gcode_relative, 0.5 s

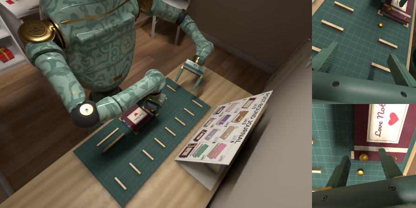R 395 4 65, -1 3 -100, -96 -28 0, 54. L 429 231 100, 10 -75 -66, -98 -18 6, 94. Base. Camera 693 -396 780, -34 49 -80, 74 66 9

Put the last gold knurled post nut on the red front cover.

T1 G91 G1 X2.7 Y-93.4 Z24.1 A0.0 B-0.1 C0.0 S110.0
T2 G91 G1 X-5.4 Y-60.4 Z-15.4 A19.3 B2.0 C35.6 S73.8
